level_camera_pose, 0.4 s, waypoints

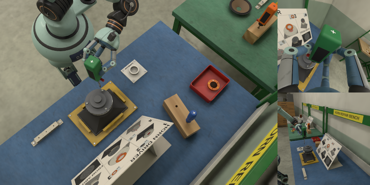R -154 723 403, -46 34 -82, -87 4 50, 36, tips 0 -36 146, 15 15 143, -12 17 142. Base. Camera 1909, 1 92 39, 100 -1 0
R462681351454534418413504550036t500500500i500500500m500500500 B500500500

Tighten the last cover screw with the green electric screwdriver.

R462682351454534418413504550021t500525491i492484493m511487492
